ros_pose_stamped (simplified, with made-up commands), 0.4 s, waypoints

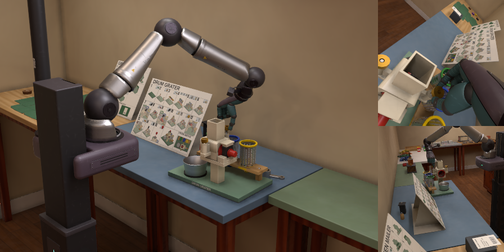R 547 -121 1112, 0 0 -100, -5 100 0, 11, tips 15 27 124, 15 62 126, 7 45 63, -10 43 56, -22 42 51. Base. Camera -870 -1382 1759, 66 68 -32, 72 -69 0
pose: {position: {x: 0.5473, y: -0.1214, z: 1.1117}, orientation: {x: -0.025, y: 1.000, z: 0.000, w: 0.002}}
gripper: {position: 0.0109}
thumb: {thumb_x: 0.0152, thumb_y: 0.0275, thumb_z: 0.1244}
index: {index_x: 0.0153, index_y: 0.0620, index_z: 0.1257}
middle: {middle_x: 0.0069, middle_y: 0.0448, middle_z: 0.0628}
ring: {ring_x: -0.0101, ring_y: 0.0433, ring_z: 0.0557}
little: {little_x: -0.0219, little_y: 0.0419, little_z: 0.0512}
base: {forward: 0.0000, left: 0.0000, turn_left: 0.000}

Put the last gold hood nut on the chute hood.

pose: {position: {x: 0.5465, y: -0.1206, z: 1.1003}, orientation: {x: -0.025, y: 1.000, z: 0.000, w: 0.002}}
gripper: {position: 0.0000}
thumb: {thumb_x: 0.0164, thumb_y: 0.0431, thumb_z: 0.1204}
index: {index_x: 0.0182, index_y: 0.0470, index_z: 0.1208}
middle: {middle_x: 0.0069, middle_y: 0.0448, middle_z: 0.0627}
ring: {ring_x: -0.0102, ring_y: 0.0436, ring_z: 0.0554}
little: {little_x: -0.0212, little_y: 0.0412, little_z: 0.0514}
base: {forward: 0.0000, left: -0.0001, turn_left: 0.000}
